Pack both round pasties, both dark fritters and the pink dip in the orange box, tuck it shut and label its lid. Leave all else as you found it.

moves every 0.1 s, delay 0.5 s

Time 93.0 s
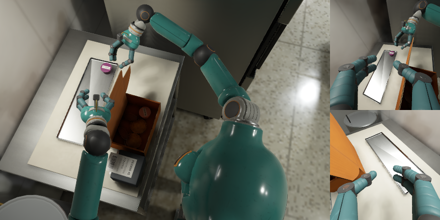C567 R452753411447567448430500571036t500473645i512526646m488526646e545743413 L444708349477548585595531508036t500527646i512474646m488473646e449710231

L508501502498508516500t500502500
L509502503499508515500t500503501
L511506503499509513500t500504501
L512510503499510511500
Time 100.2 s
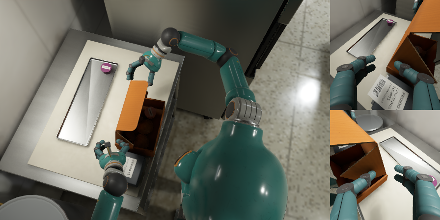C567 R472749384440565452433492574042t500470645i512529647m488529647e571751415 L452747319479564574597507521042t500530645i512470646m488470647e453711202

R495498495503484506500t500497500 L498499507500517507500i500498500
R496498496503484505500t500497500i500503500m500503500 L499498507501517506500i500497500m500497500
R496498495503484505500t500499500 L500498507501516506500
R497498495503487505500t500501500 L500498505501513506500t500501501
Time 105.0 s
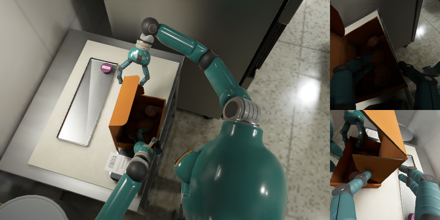C567 R468747382464561430407469520061t500460646i512538647m488538647e551750412 L486772332514567573579537451057t500538646i512464646m488464647e450728221

Lt500498500
L500498500
L501492496
L500484490501499500500t500499500i500504500m500504500
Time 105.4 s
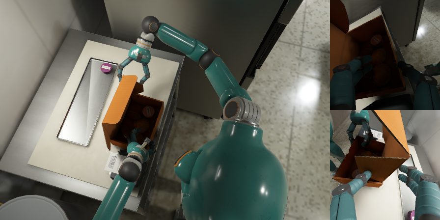C567 R468747384464561430407469521061t500460646i512538647m488538647e552750412 L481772331514567573579537451056t500538646i512464646m488464647e450725218

L496478480501496499500i500510500m500505500
L489476472500493497500t500501500i500505500m500505500
L479485466501489495500i500505500m500505500e511485458
L472497464501486494500i500504500m500505500
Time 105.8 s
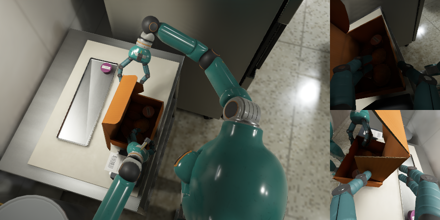C567 R468747384464561430407469521061t500460646i512538647m488538647e552750412 L481771331514567573579537451056t500537646i512464646m488464647e450725218

L469502463501485494500t500499500i500501500m500501500
L468501465501484494500t500495499i500502499m500502499
L468500469501484493500t500497500i500501500m500502500
Rt500501499 L468498475501484493500t500495500
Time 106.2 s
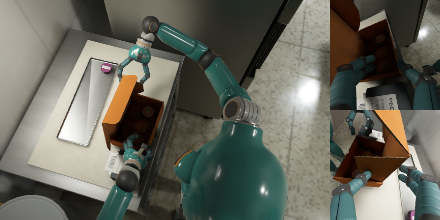C567 R468747384464561430407469521061t500460646i512538647m488538647e552750412 L477762321510566574584535458050t500537646i512470646m488469647e451719208

L468495484501484493500t500495500
L469492493500485492500t500495500m500501500
L469488504500485492500t500499500e496493507
L469485513500485492500t500497499i500504499m500504499
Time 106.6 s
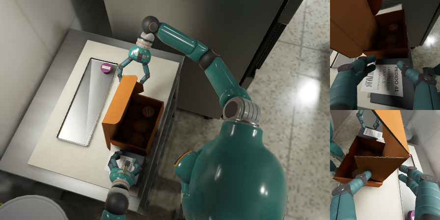C567 R468747384464561430407469521061t500460646i512538647m488538647e552750412 L463762306498564576594527479045t500534645i512473646m488472646e458717189

Rt500499501 L470483522500485492500t500498500i500501500m500501500
L471482526500485492500t500497500i500502500m500502500
L477485522500488493500t500494499i500503499m500504499
L484489516500492495500t500500501i500499500m500499500
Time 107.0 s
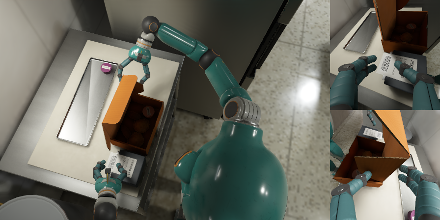C567 R468747384464561430407469521060t500461645i512538647m488538647e552750412 L449759300488565575599516503039t500529645i512474646m488473646e463715181

L492494508500496498500
Rt500501500 Lt500503501i500497501m500497501
Lt500501500
hold
